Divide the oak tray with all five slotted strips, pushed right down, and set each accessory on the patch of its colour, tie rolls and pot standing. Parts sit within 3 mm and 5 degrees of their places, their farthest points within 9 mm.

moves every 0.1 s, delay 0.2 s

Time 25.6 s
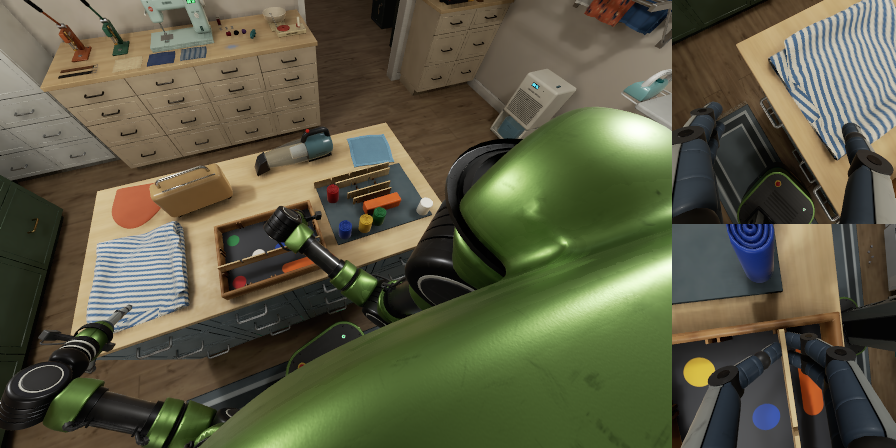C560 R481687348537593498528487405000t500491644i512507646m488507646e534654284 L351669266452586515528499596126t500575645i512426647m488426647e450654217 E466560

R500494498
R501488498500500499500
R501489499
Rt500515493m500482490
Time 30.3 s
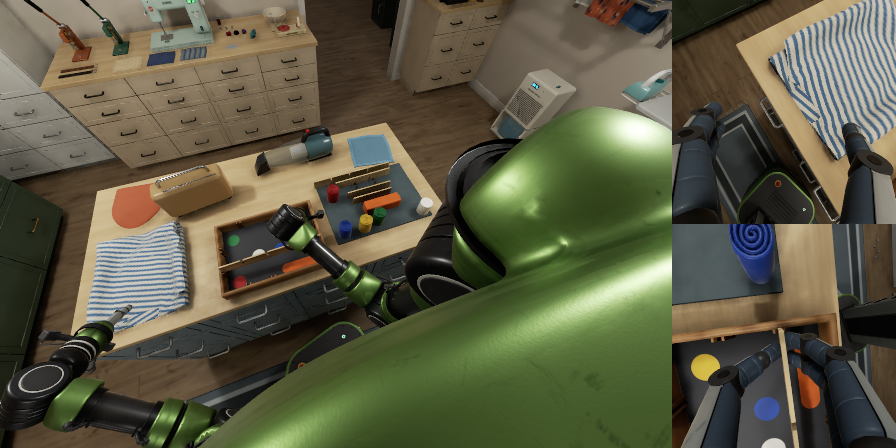C560 R482684348532595499529489405000t500491645i512507646m488507646e536654283 L351669266452586515528499596126t500575645i512426647m488426647e450654217 E466560

R500502499500499500500
R500501499501498500500
hold
R500501499
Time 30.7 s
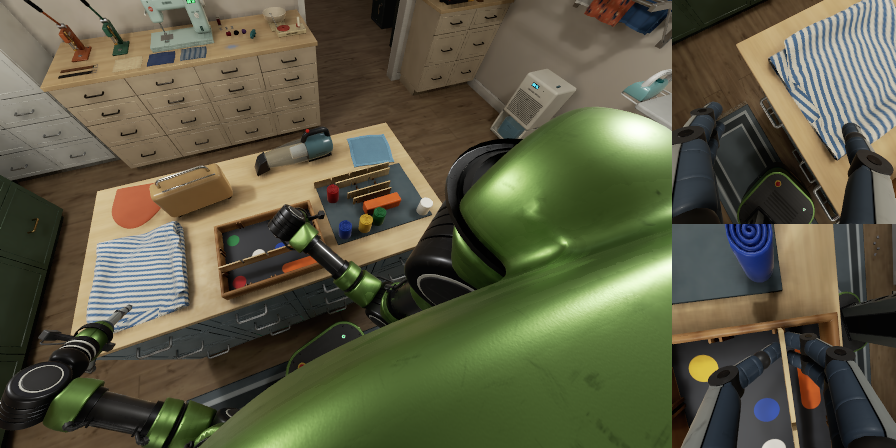C560 R482685348532595498529489405000t500491645i512507646m488507646e536654282 L351669266452586515528499596126t500575645i512426647m488426647e450654217 E466560

R500501499500501500500
R499502499
R499503499499501501500
R498504498
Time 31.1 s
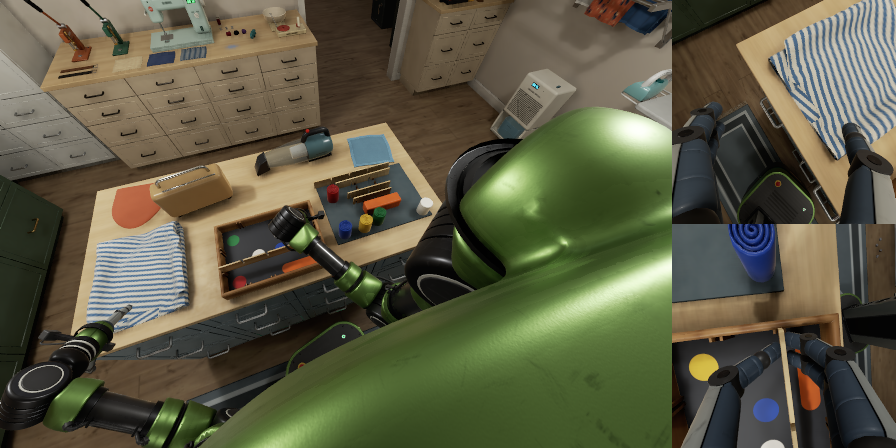C560 R482686348532595500530489405000t500491645i512507646m488507646e537654282 L351669266452586515528499596126t500575645i512426647m488426647e450654217 E466560

R499504498t500518491i500486493m500480488
R499504498500500501500t500517492i500487494m500481489
R500504499t500515493i500488495m500482490
R500503499500500501500
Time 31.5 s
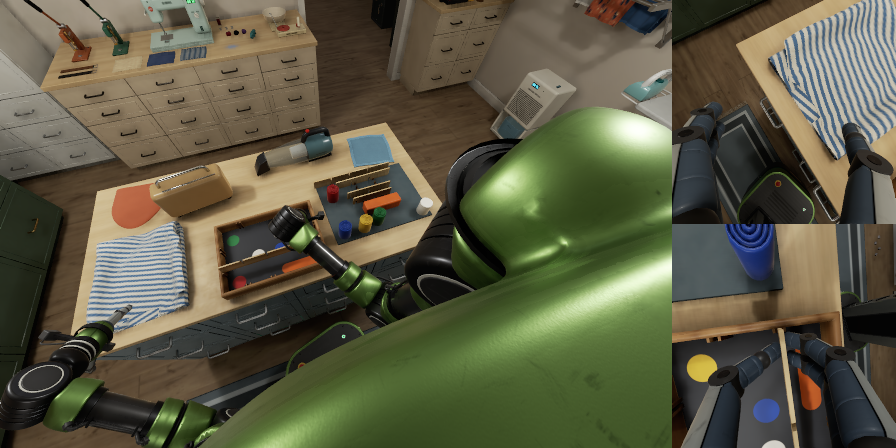C560 R481687348532595498530489405000t500491645i512507646m488507646e536654282 L351669266452586515528499596126t500575645i512426647m488426647e450654217 E466560

hold
R500502499500500501500
hold
R500501499
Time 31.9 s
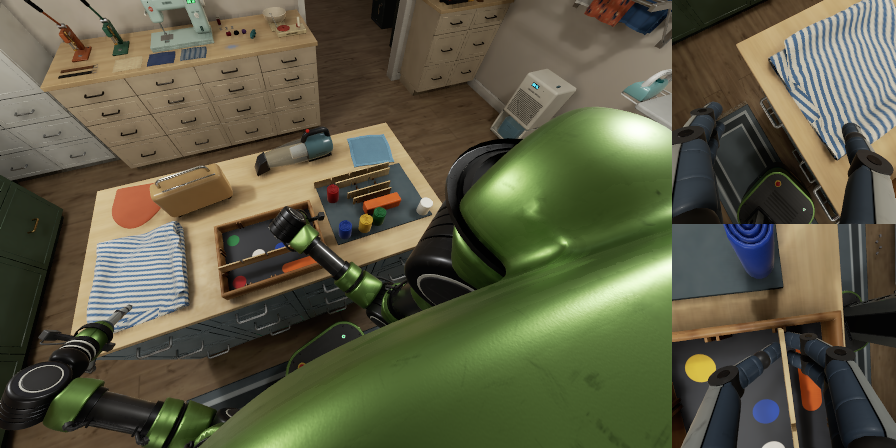C560 R481687348531595499530489405000t500491645i512507646m488507646e537654282 L351669266452586515528499596126t500575645i512426647m488426647e450654217 E466560

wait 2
R500502499
R501504499499500501500
R501506499499500502500
R501506499
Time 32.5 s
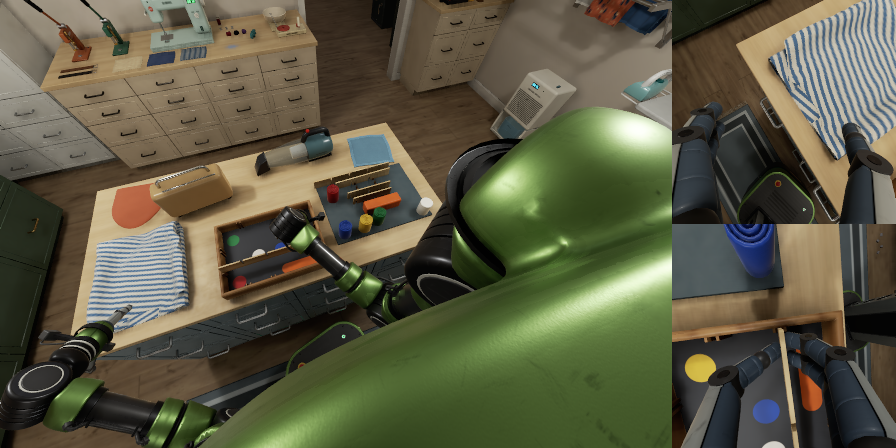C560 R481688348530595499530489405000t500491645i512507646m488507646e537654282 L351669266452586515528499596126t500575645i512426647m488426647e450654217 E466560

R501505499
R501503499500500501500
hold
hold
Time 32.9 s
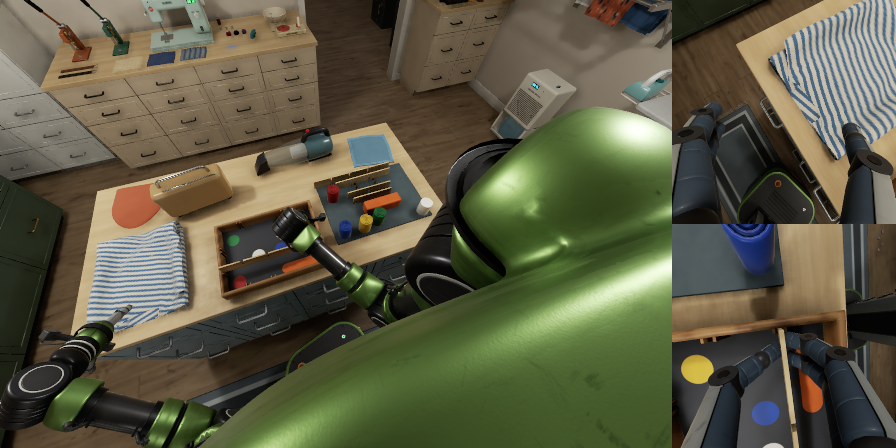C560 R481689348529596498530489405000t500491645i512507646m488507646e538654281 L351669266452586515528499596126t500575645i512426647m488426647e450654217 E466560

R500501499t500512495i500491496m500486493
R500500499t500504499i500497499m500495498
Rt500499500i500501500m500501500
R499500498t500498500i500502500m500502500
R490500495500500499500t500497500i500503500m500503500
R478500491501499497500t500496500i500504500m500504500
R466500488501498496500t500495500i500505500m500505500
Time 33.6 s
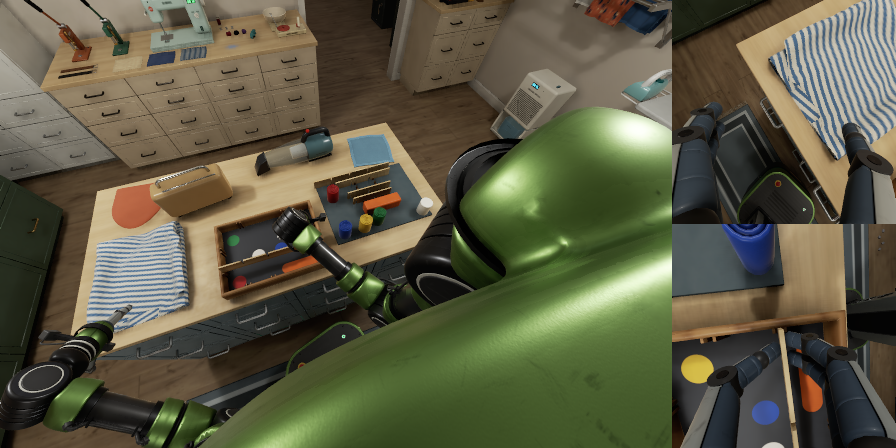C560 R481689348529596498530489405003t500488645i512509646m488509646e538654281 L351669266452586515528499596126t500575645i512426647m488426647e450654217 E466560

R458499485501498495500t500497500i500504500m500504500
R455499484501498495500i500503500m500503500
R455498483502498495500
R455498483502498495500
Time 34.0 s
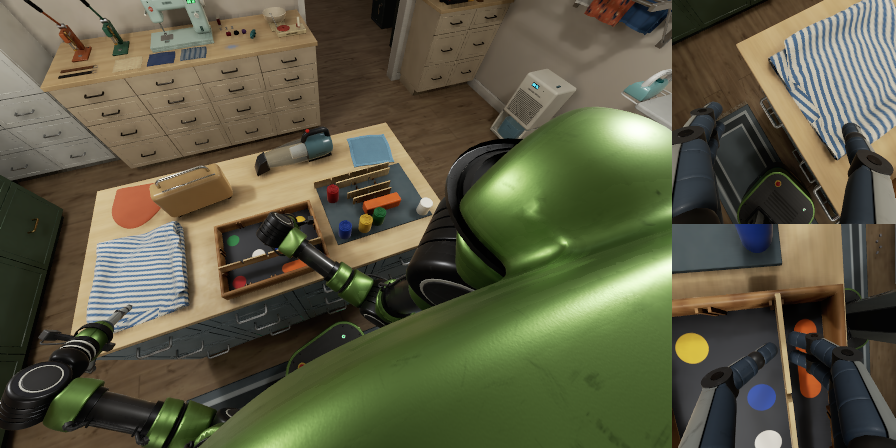C560 R471689344533594499532488406013t500484645i512513646m488513646e531653285 L351669266452586515528499596126t500575645i512426647m488426647e450654217 E466560

R456498483502498495500
R461499485501499496500
R468500488501499497500
R481500492
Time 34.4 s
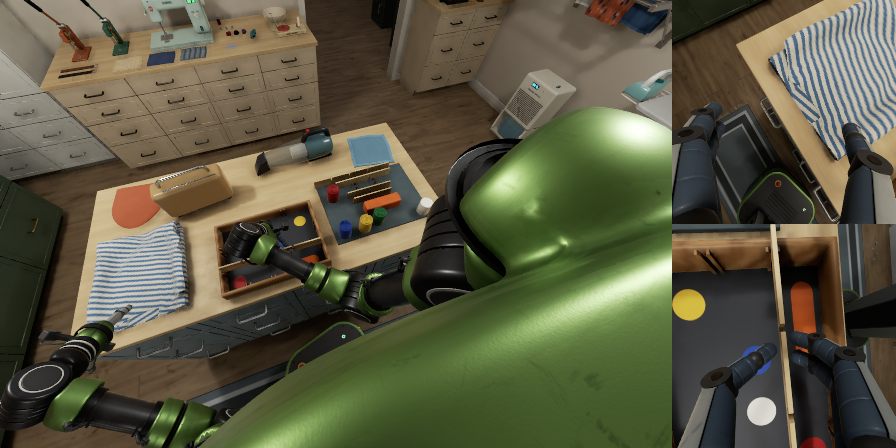C560 R455688338540592502533488406014t500484645i512515646m488515646e518651288 L351669266452586515528499596126t500575645i512426647m488426647e450654217 E466560

R492500496
hold
hold
hold
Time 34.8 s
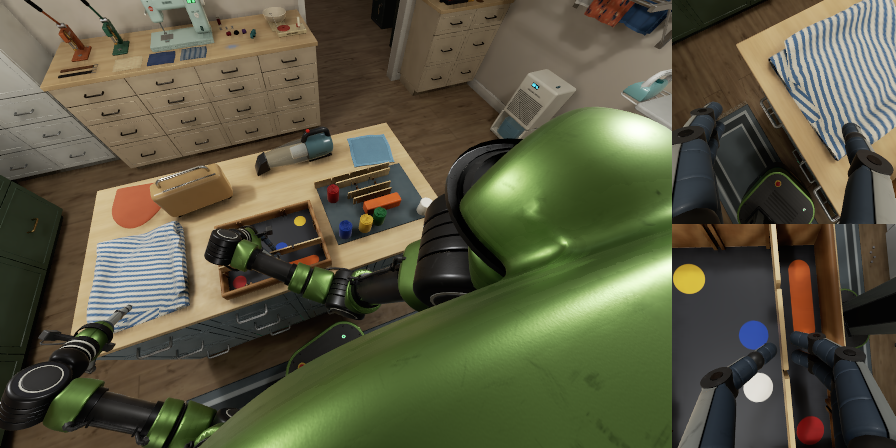C560 R447688335542591504533488407014t500484645i512515646m488515646e510648290 L351669266452586515528499596126t500575645i512426647m488426647e450654217 E466560

hold
hold
R501501500
hold
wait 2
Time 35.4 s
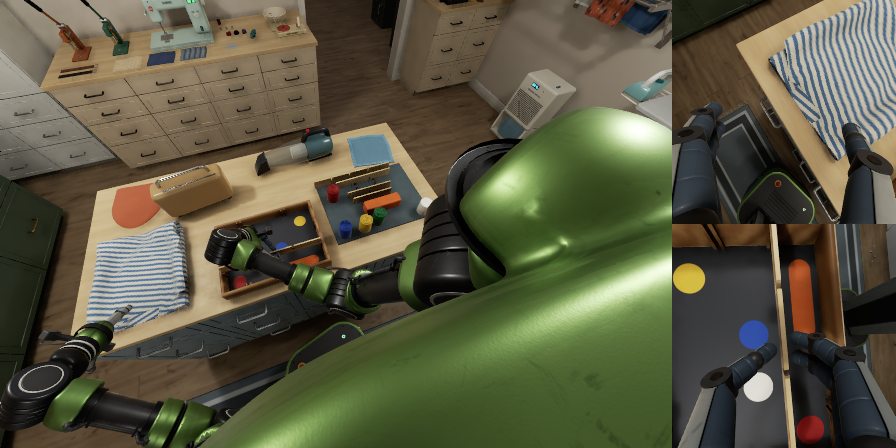C560 R446688336542591503534488407014t500484645i512515646m488515646e510648290 L351669266452586515528499596126t500575645i512426647m488426647e450654217 E466560

Rt500504500i500497500m500497500
Ri500496500m500496500
Rt500504500
Rt500504500i500496500m500496500
Rt500504500i500496500m500496500
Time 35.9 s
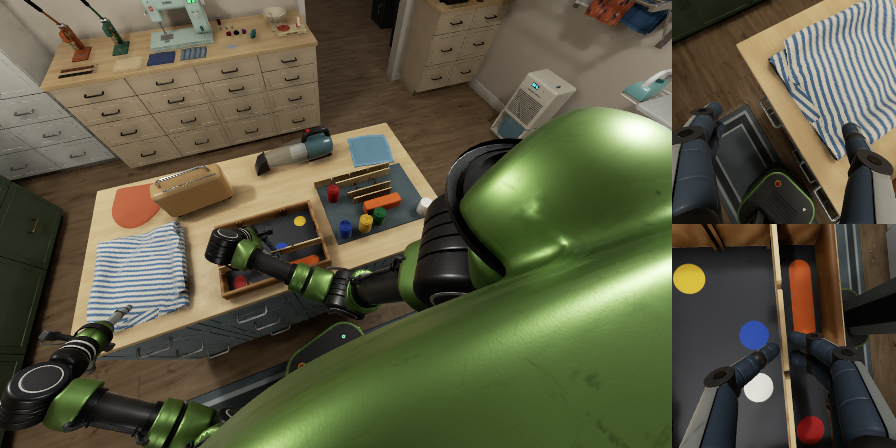C560 R447688336542591503534488407009t500487645i512512646m488512646e510648290 L351669266452586515528499596126t500575645i512426647m488426647e450654217 E466560

Rt500505500i500496500m500496500
Rt500499500i500501500m500496500
Rt500505498i500496499m500497499
Rt500515492i500488495m500489495
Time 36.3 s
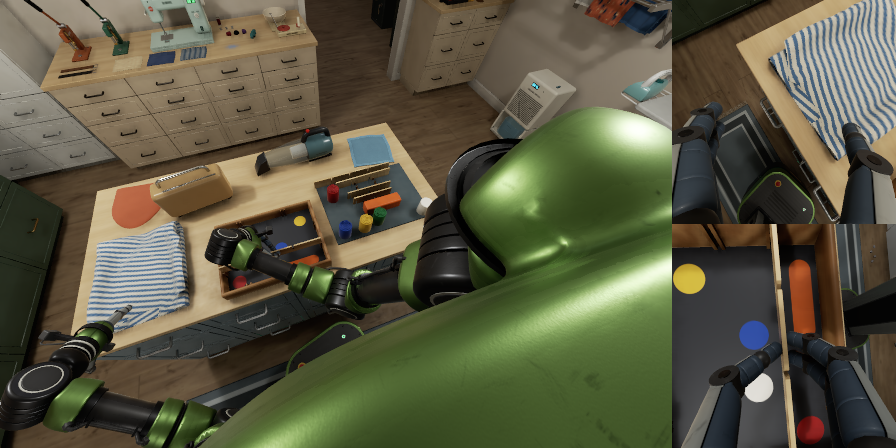C560 R446688336542591503534488407002t500490646i512510647m488509647e510648290 L351669266452586515528499596126t500575645i512426647m488426647e450654217 E466560

Rt500524486i500481491m500482491
Rt500526484i500479489m500480489
Rt500525485
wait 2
R500501499
R500503499500500499500
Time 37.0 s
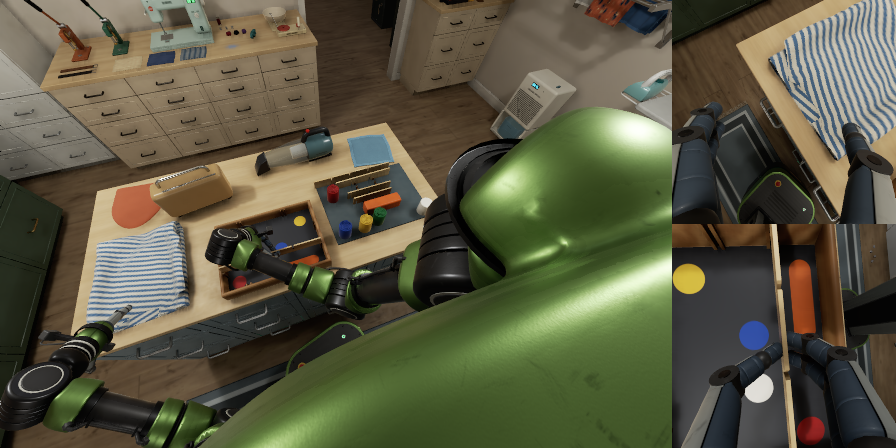C560 R447688336542591503533488407000t500492644i512509646m488507646e510648289 L351669266452586515528499596126t500575645i512426647m488426647e450654217 E466560

R500507499
R500511499500500499500
R500514499501500499500
R500516499
R500517498500499499500
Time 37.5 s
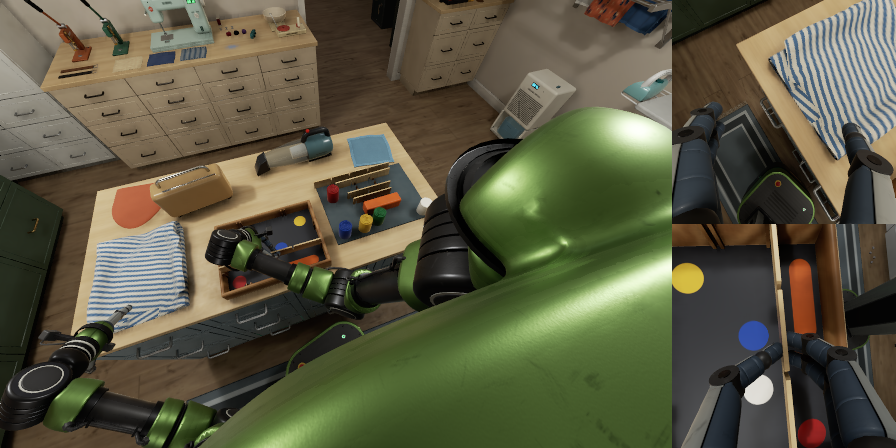C560 R446690336543590503533488406000t500492644i512509646m488507646e510648290 L351669266452586515528499596126t500575645i512426647m488426647e450654217 E466560

R500519498
R500518498t500523487i500479489
R500515499500500500500
R500512499
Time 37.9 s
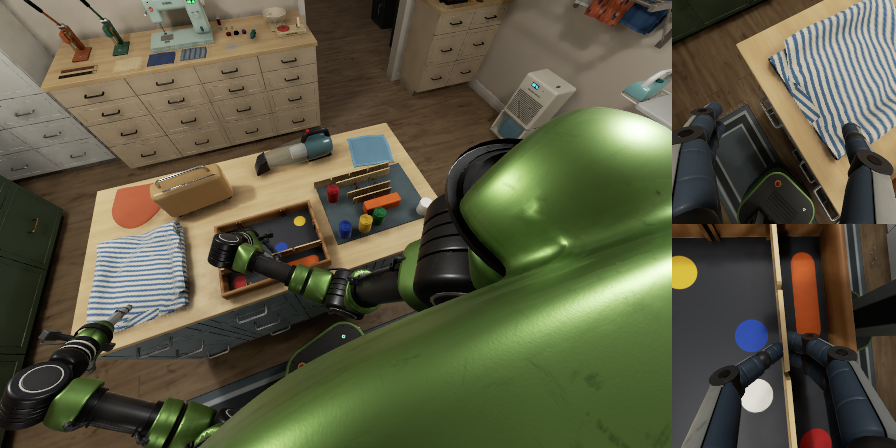C560 R446694336544590504534488407000t500492644i512509646m488507646e509648290 L351669266452586515528499596126t500575645i512426647m488426647e450654217 E466560

hold
R501506498
hold
hold
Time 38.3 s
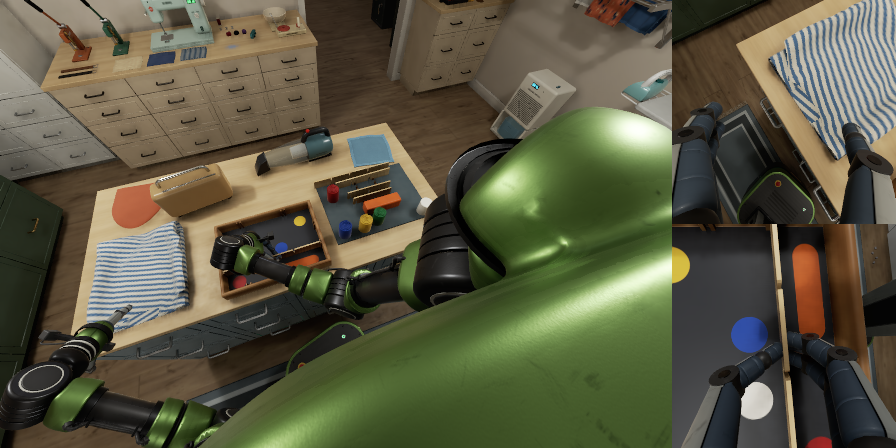C560 R446697336544590504533488407000t500492644i512508646m488507646e509648290 L351669266452586515528499596126t500575645i512426647m488426647e450654217 E466560

R501503499t500512494i500489495m500490495
R501501499t500499500i500499500m500499500
Rt500499500i500501500m500501500
R501500499t500498500i500502500m500502500
R501492499t500497500i500503500m500503500
R501482500t500492500i500508500m500509500
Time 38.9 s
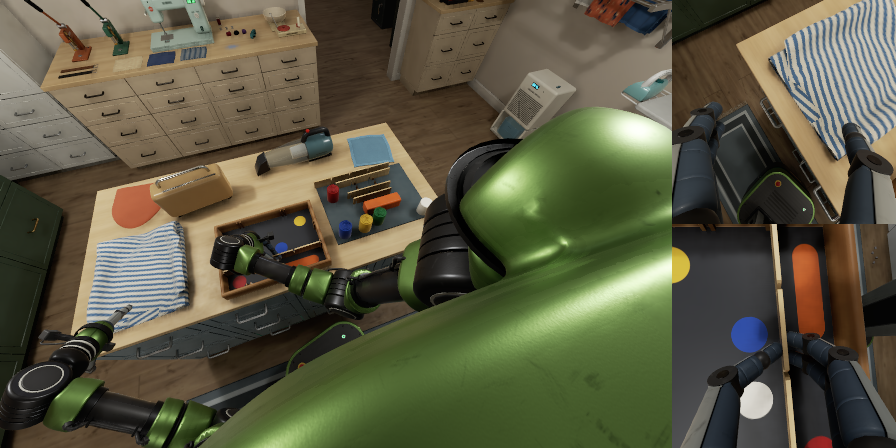C560 R446697336544590504533488407002t500490644i512510646m488509646e510648290 L351669266452586515528499596126t500575645i512426647m488426647e450654217 E466560

R503468502t500487501i500511500m500512500
R507458508t500490501
R517456521500500499500
R527461535
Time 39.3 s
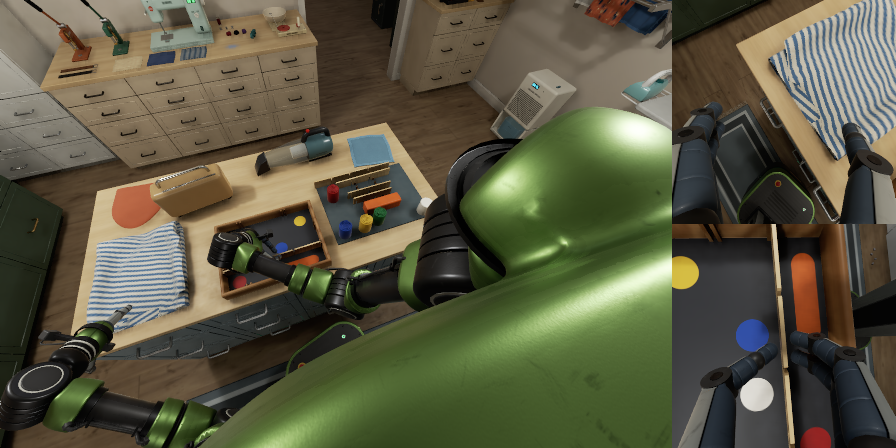C560 R447691336544590504534488407017t500482645i512517646m488517646e510648290 L351669266452586515528499596126t500575645i512426647m488426647e450654217 E466560

R536472546501500498500
R540482551501500498500
R543490554501500498500
R543495555501500498500t500499500
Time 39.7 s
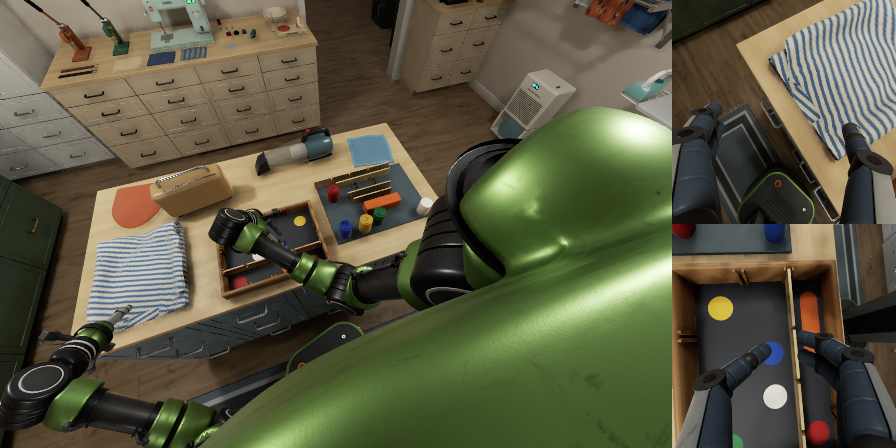C560 R455677347544589504534488407028t500477645i512522646m488522646e512648293 L351669266452586515528499596126t500575645i512426647m488426647e450654217 E466560

R543498555501500498500
R542500555501500497500
R542500555
R542500555502499498500
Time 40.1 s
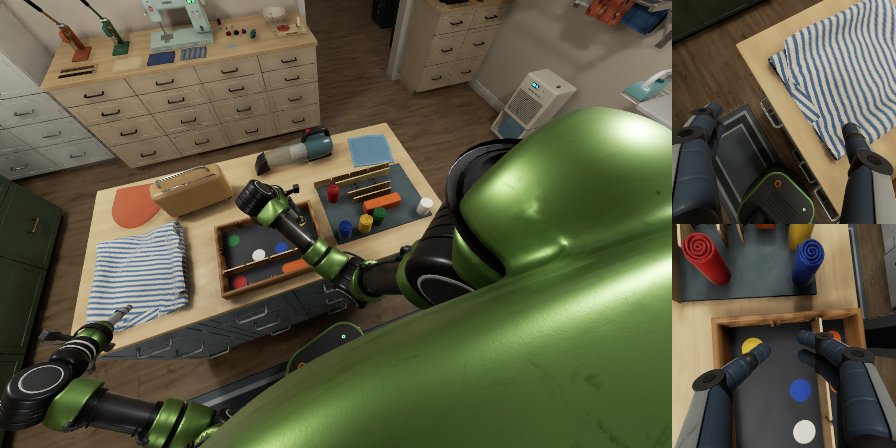C560 R470674367546588504533487407029t500476645i512522646m488522646e516649298 L351669266452586515528499596126t500575645i512426647m488426647e450654217 E466560

R543500555502499498500
R543501554
R543500554501500498500
R542501554501500498500
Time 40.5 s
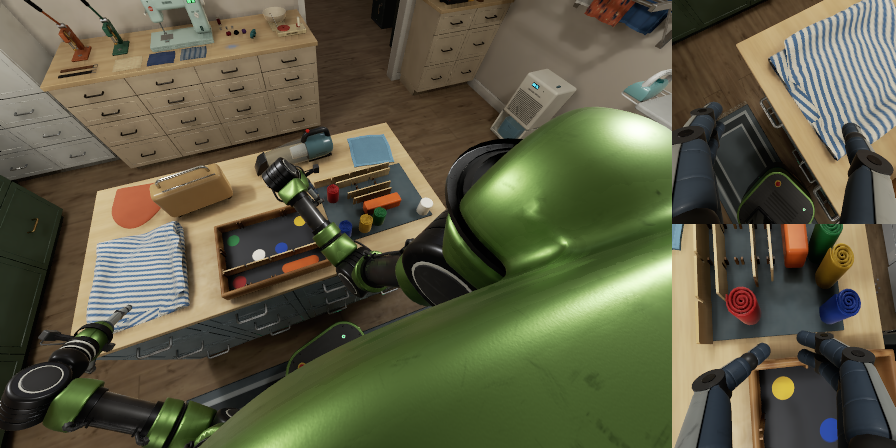C560 R485674388549587505533487407029t500476645i512522646m488522646e518647305 L351669266452586515528499596126t500575645i512426647m488426647e450654217 E466560

R542501555502500498500
R542503555502500498500
R542505554
R541509553501499498500
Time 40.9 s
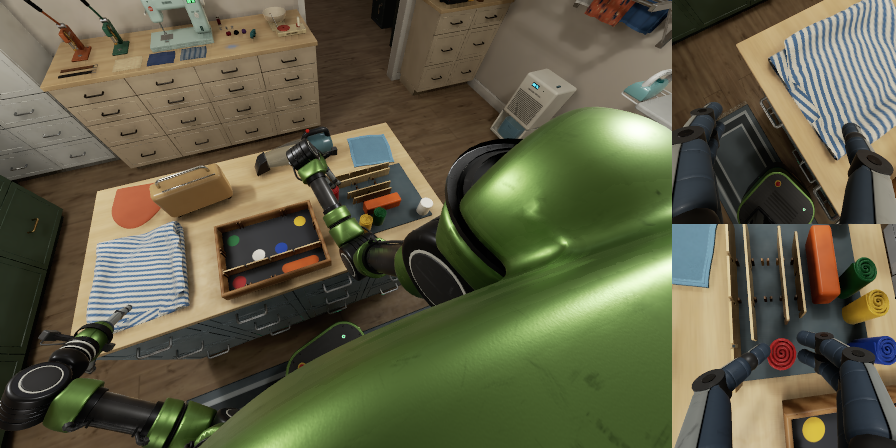C560 R500674408551586506532487406029t500476645i512522646m488522646e520644315 L351668266452586515528499596126t500575645i512426647m488426647e450654216 E466560

R538517549
R532525542
R521530527502500499500
R510528512
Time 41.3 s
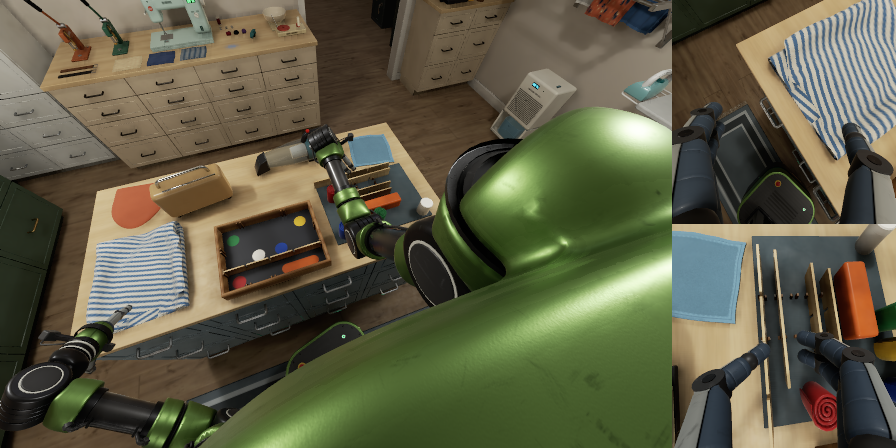C560 R515677428553585506532487406029t500476645i512522646m488522646e522638327 L351668266452586515528499596126t500575645i512426647m488426647e450654216 E466560

R502519502
R499509498
hold
hold
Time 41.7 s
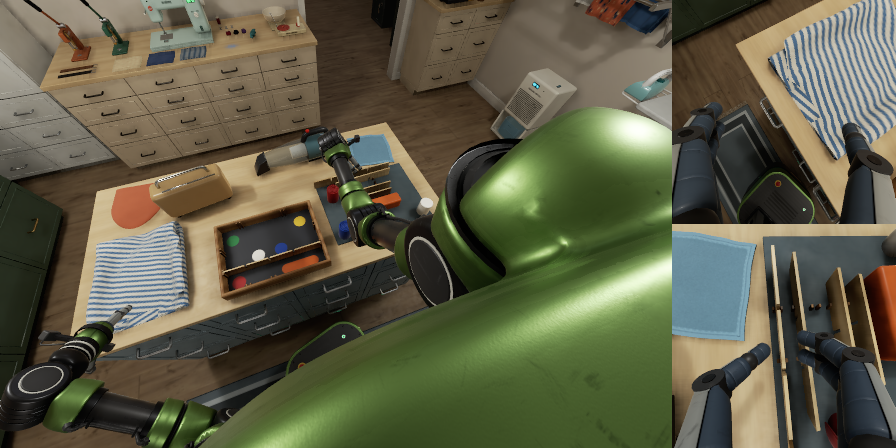C560 R521687435554584507532488406029t500476645i512522646m488522646e523635332 L351668266452586515528499596126t500575645i512426647m488426647e450654216 E466560

hold
hold
hold
R499499498
R498499498
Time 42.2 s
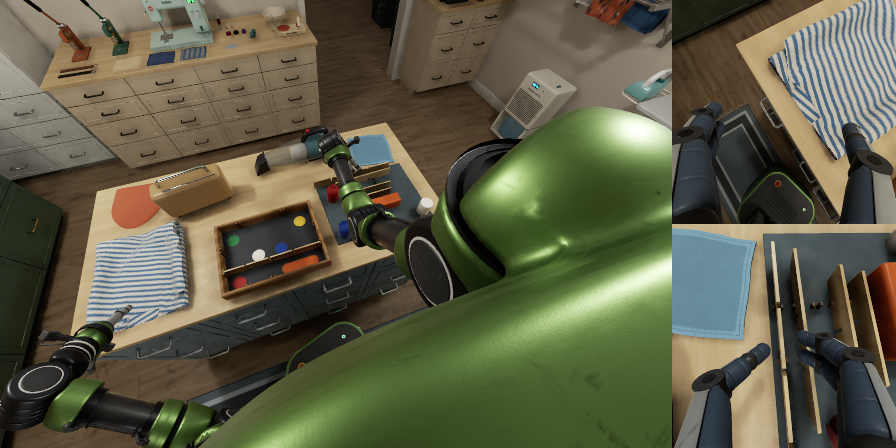C560 R521688435554584508532488406029t500476645i512522646m488522646e523636332 L351668266451586515528499596126t500575645i512426647m488426647e450654216 E466560

hold
hold
hold
R500502498500499500500t500504500i500496500m500497500
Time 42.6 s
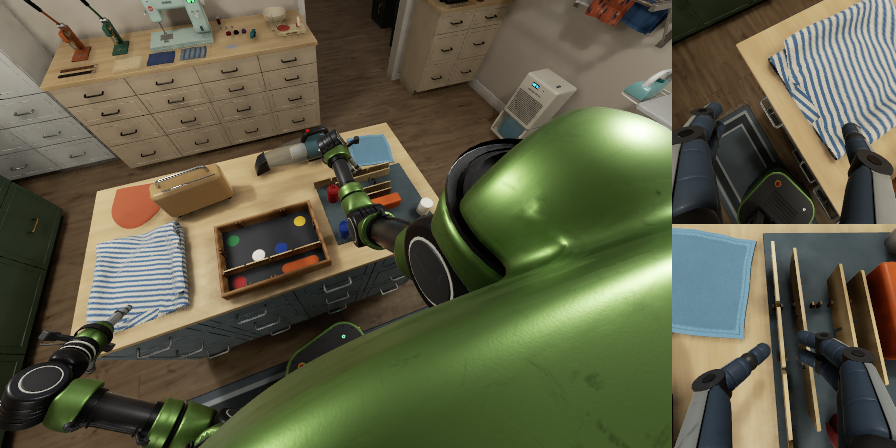C560 R520687435554584508532488406029t500476645i512522646m488522646e523636332 L351668266452586515528499596126t500575645i512426647m488426647e450654216 E466560

R500505498m500496500
R499509498t500504500i500496500
R499512499t500504500i500496500m500496500
R499513499t500504500i500496500m500496500
R500513499t500504500i500496500m500496500
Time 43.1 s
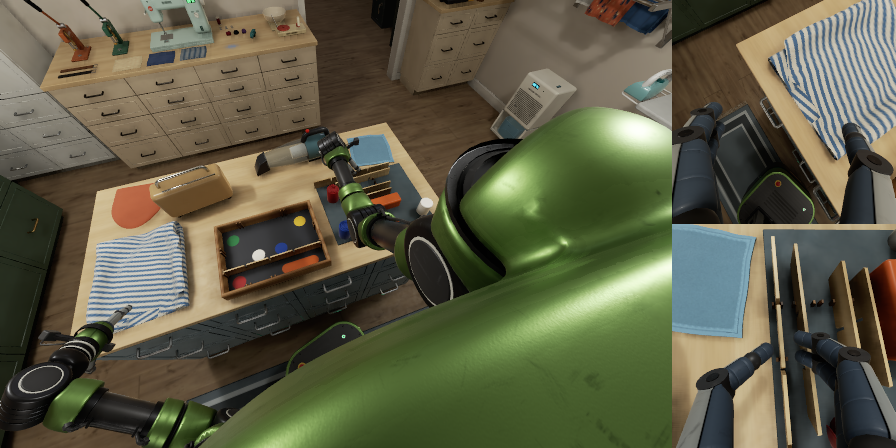C560 R520689435554584508533488406021t500480645i512518646m488519646e523636332 L351668266451586515528499596126t500575645i512426647m488426647e450654216 E466560

R500512499t500504500i500496500m500496500
R500510498t500504500i500496500m500496500
R499508498t500504500i500496500m500496500
R500508498t500504500i500496500m500496500
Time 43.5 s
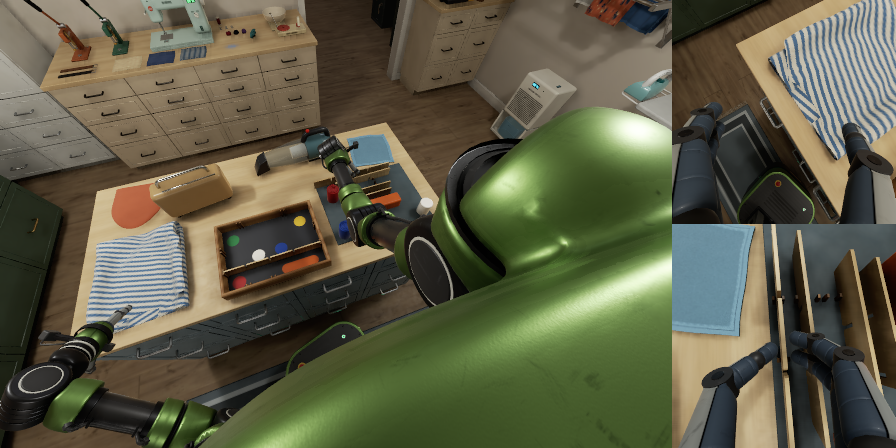C560 R520694435554584508533488406011t500485645i512514646m488514646e523635332 L351668266452586515528499596126t500575645i512426647m488426647e450654216 E466560

Rt500504500i500495500m500497501
Rt500504500i500495500m500497501
Rt500499500i500501500m500496500
Rt500501500i500499500m500499500
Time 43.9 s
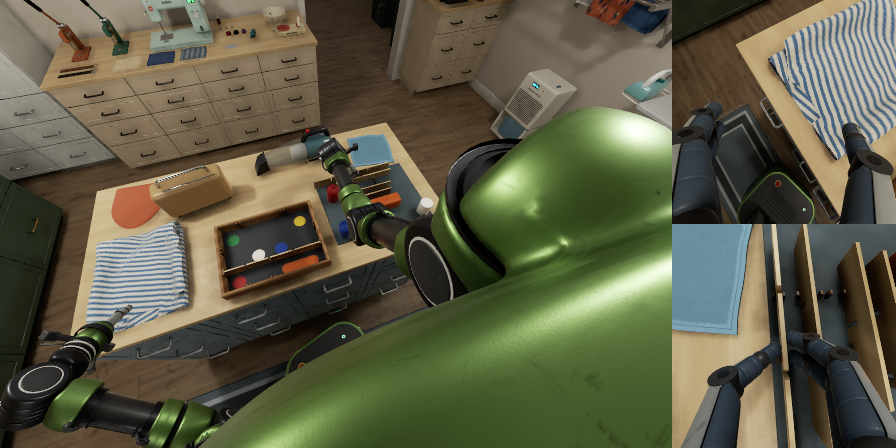C560 R520696435554584508533488406003t500489645i512510647m488509647e523635332 L351668266452586515528499596126t500575645i512426647m488426647e450654216 E466560

Rt500511495i500491496m500492496
Rt500522488i500483492m500485492
Rt500527483i500478488m500479488
R499499499t500525484m500480489
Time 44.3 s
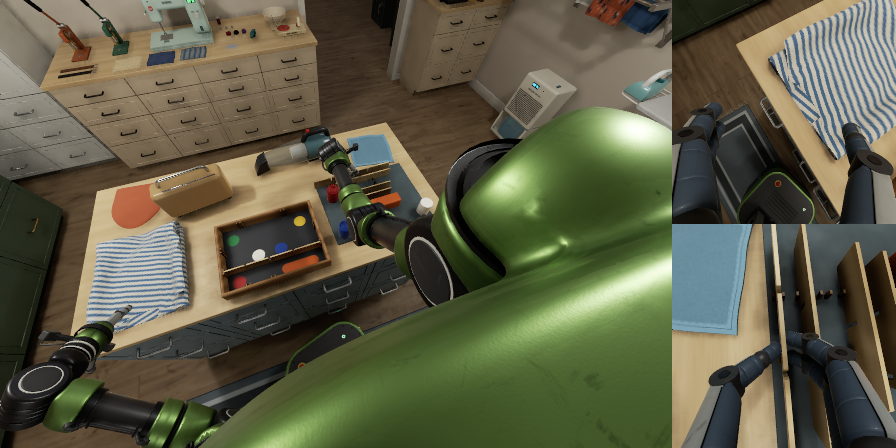C560 R520696435554584508533488406000t500491645i512509647m488508646e523635332 L351668266452586515528499596126t500575645i512426647m488426647e450654216 E466560

R499491499t500524485
R499482498t500524486
R498468497
R495458494
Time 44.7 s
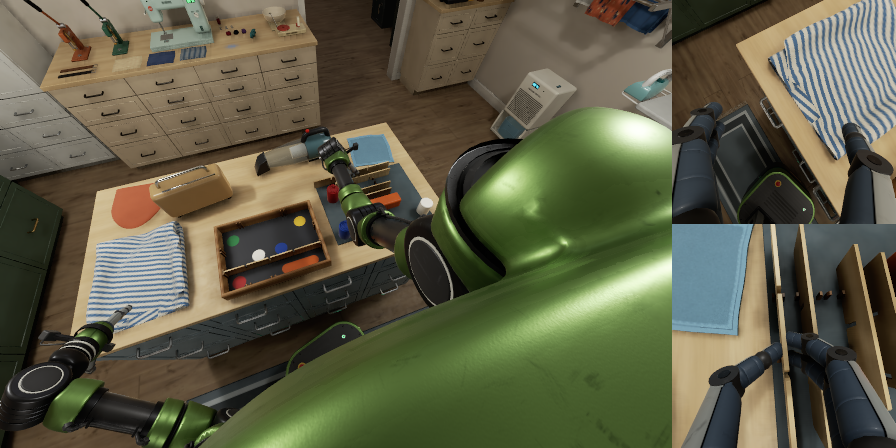C560 R520694435554584508533488406000t500492644i512508646m488507646e523635332 L351668266452586515528499596126t500575645i512426647m488426647e450654216 E466560

R484451483
R472452471
R460462460
R452473453
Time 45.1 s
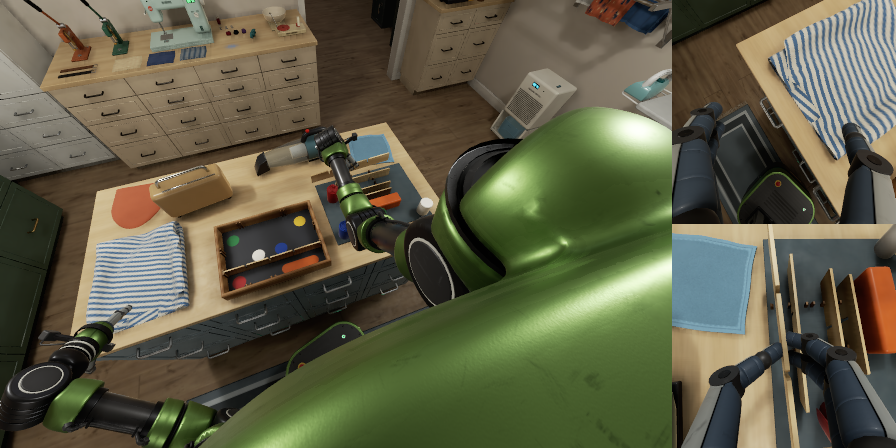C560 R517679432553584509533488406000t500492644i512508646m488507646e523637330 L351668266451586515528499596126t500575645i512426647m488426647e450654216 E466560

R448485449499500500500
R447492447
R447497447
R447499447
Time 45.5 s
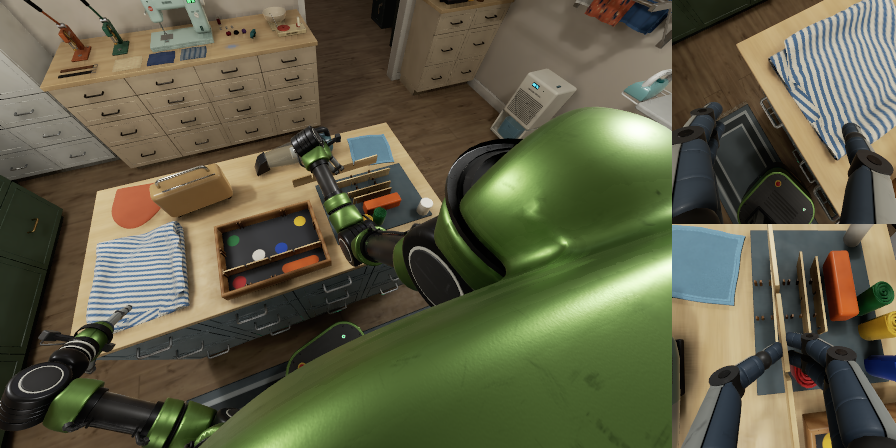C560 R500670416553584509534488407000t500492644i512508646m488507646e518641321 L351669266452586515528499596126t500575645i512426647m488426647e450654216 E466560

R447500447
R447500447
R447501447
R447501447
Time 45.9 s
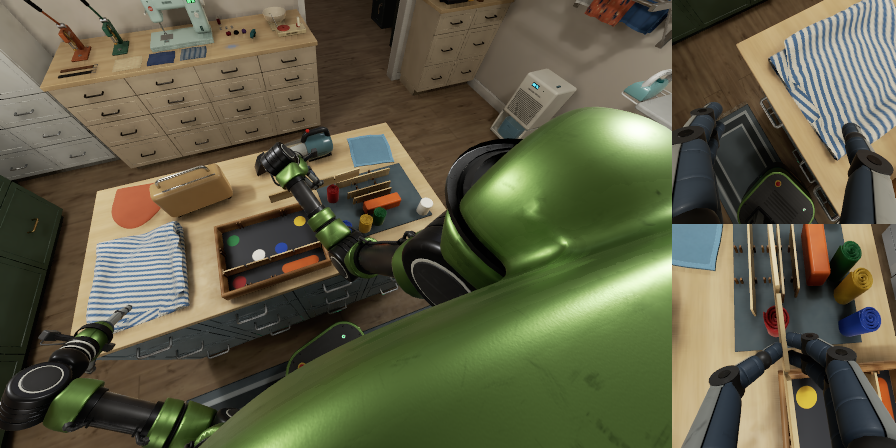C560 R481669397553584509534488407000t500492644i512508646m488507646e513643313 L351668266451586515528499596126t500575645i512426647m488426647e450654216 E466560

R447502448
R448503448
R448506448
R449509449
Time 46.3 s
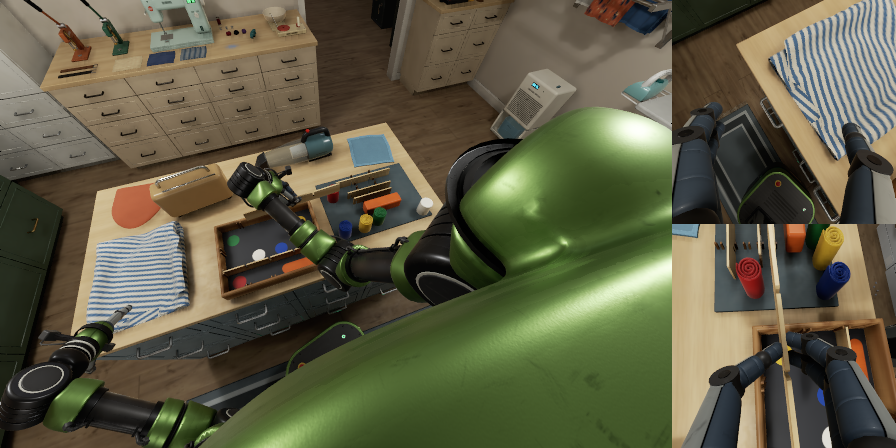C560 R462670378553584508534488407000t500492644i512508646m488507646e506643306 L351669266452586515528499596126t500575645i512426647m488426647e450654217 E466560

R453517453
R460524461
R474529474
R488527487
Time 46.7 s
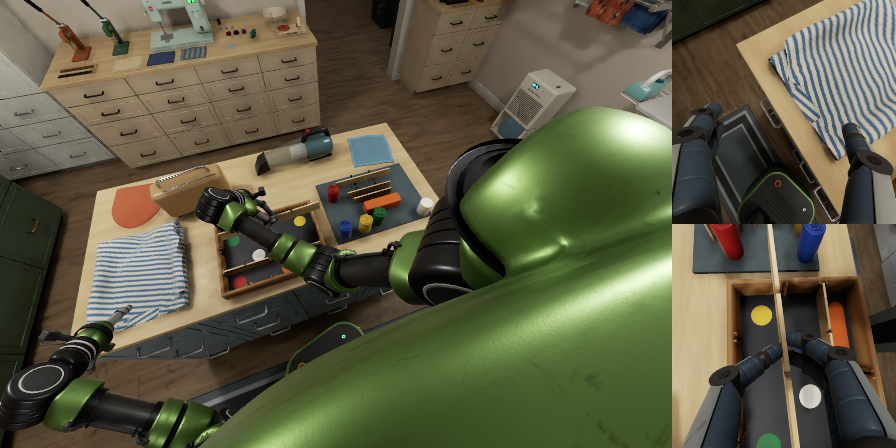C560 R444674360554584508534488407000t500492644i512508646m488507646e498640301 L351669266452586515528499596126t500575645i512426647m488426647e450654217 E466560

R497519495
hold
hold
hold
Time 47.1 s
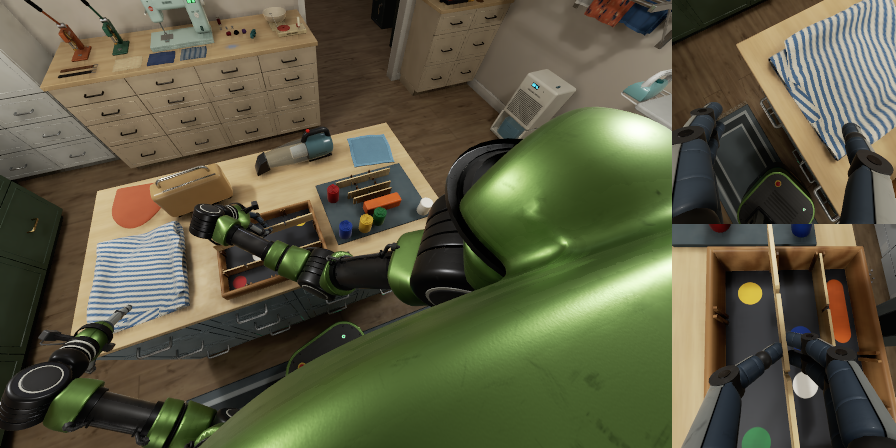C560 R439682355554584508533488407000t500492644i512508646m488507646e494639299 L351669266452586515528499596126t500575645i512426647m488426647e450654217 E466560

hold
Rt500523487m500479489
R501500500
R502501500
R502501500
hold
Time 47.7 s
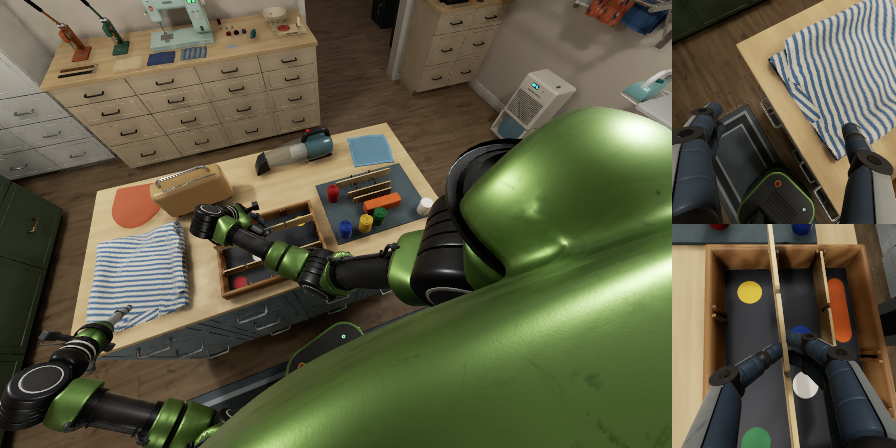C560 R439682355553584508534488407000t500492644i512508646m488507646e494639299 L351669266452586515528499596126t500575645i512426647m488426647e450654217 E466560

hold
R500501500500502500500
R500502501499504500500
hold
R501502500499502501500
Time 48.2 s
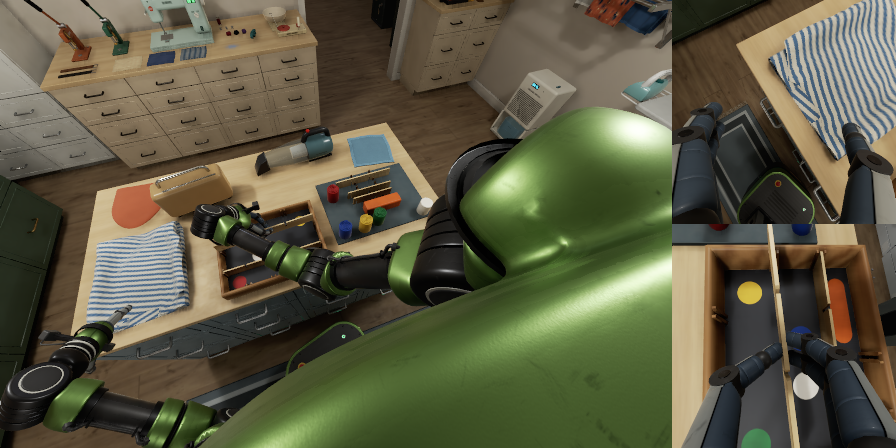C560 R439683355553584508533488406000t500492644i512508646m488507646e494639299 L351669266452586515528499596126t500575645i512426647m488426647e450654217 E466560

R502503499499500502500
R502504499
R502505500500500502500
R501505500
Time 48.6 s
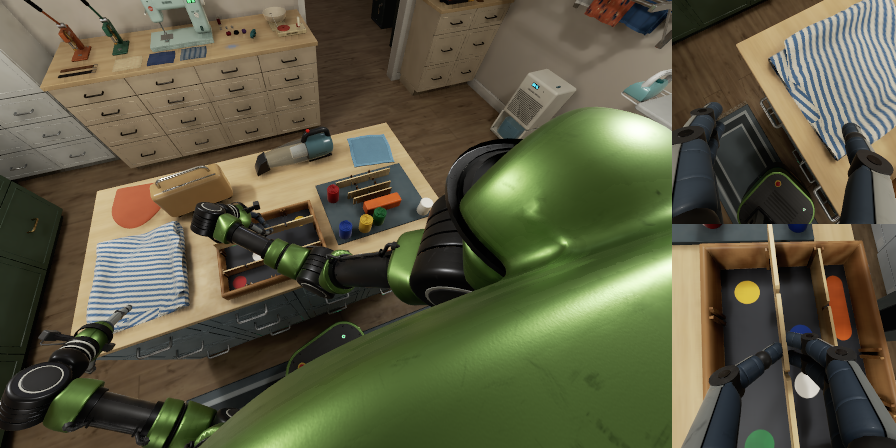C560 R439683355553585505530486406000t500492644i512508646m488507646e494639300 L351669266452586515528499596126t500575645i512426647m488426647e450654217 E466560

R502505500
R502505500500500499500
R501505499
R500505499501500498500
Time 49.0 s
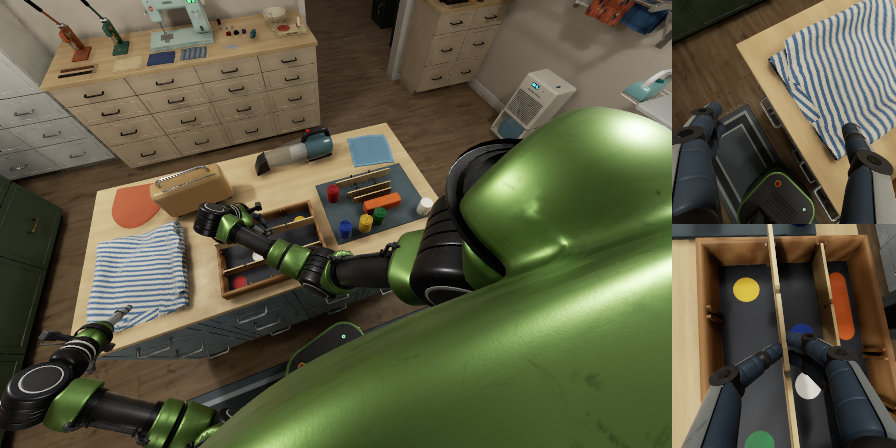C560 R439685356551586505530487406000t500492644i512508646m488507646e495639300 L351669266452586515528499596126t500575645i512426647m488426647e450654217 E466560

R500507499501500498500
R500509499
R500512499
R500515499
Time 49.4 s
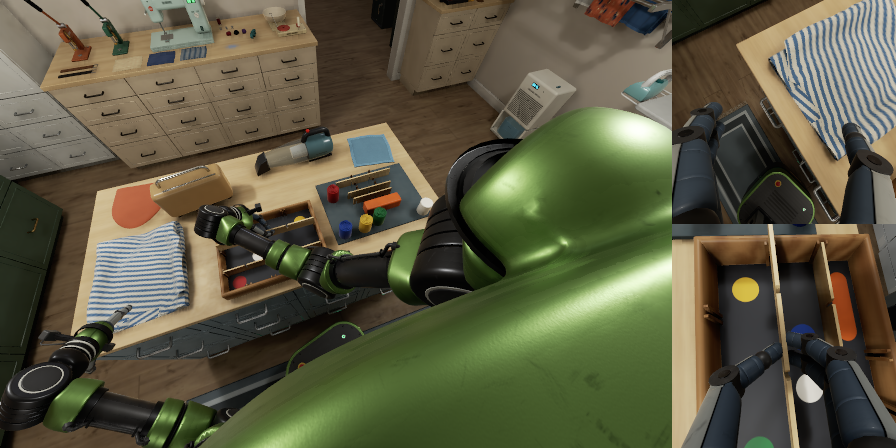C560 R440687356553584505530487406000t500492644i512508646m488507646e494639300 L351669266452586515528499596126t500575645i512426647m488426647e450654217 E466560

R501518499
R501520499
R501519499
R500517499
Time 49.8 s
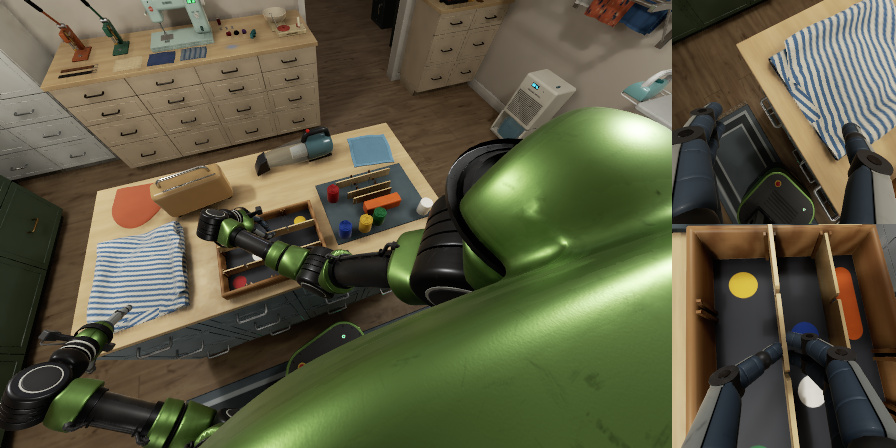C560 R439691356554584505530487406000t500492644i512508646m488507646e493638301 L351669266452586515528499596126t500575645i512426647m488426647e450654217 E466560

R500515499i500478489m500478488
R500511500
hold
R501505499
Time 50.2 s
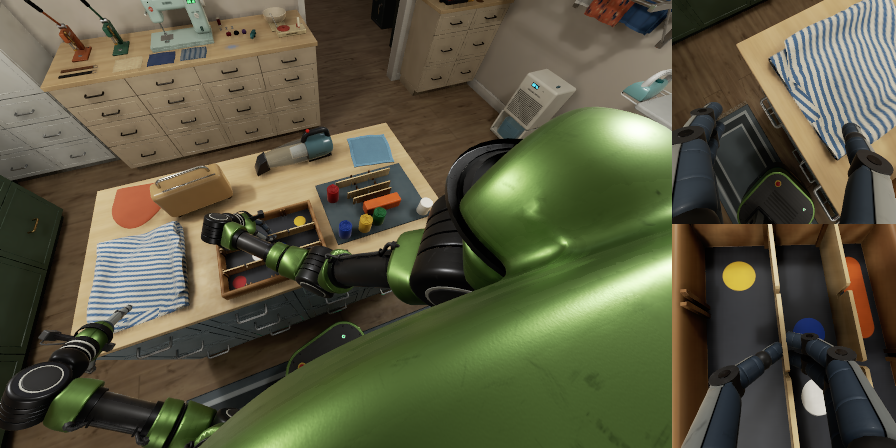C560 R439697356554584505530487406000t500492644i512508646m488507646e493638301 L351669266452586515528499596126t500575645i512426647m488426647e450654217 E466560

hold
hold
R501503500t500512495i500488495m500488495
R501501500t500499500i500499500m500499500
R501500500t500498500i500501500m500501500
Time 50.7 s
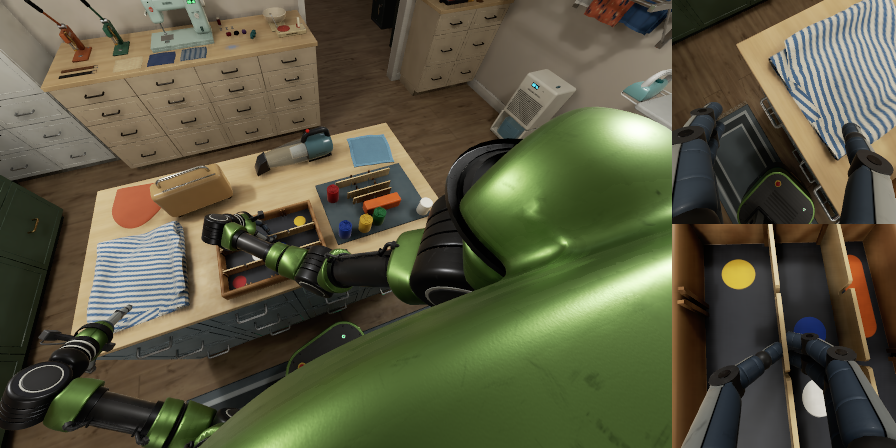C560 R439697356554584505530487406000t500492644i512508646m488508646e492638301 L351669266452586515528499596126t500575645i512426647m488426647e450654217 E466560

R501499500t500498500i500502500m500502500
R501491500t500497499i500503499m500503499
R501481500501500500500t500492500i500508499m500509499
R503467503504500501500t500488501i500513500m500514500
R506458508509501502500i500510500m500510500
